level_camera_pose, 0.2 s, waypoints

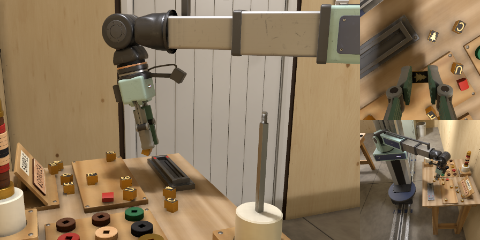R -63 248 815, 21 97 -10, -21 -5 -98, 21. Base. Camera 1140, 0 24 97, 100 0 0
R484562454521597490479495402021 B500500500

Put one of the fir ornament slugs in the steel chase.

R491564457521594474439492421000
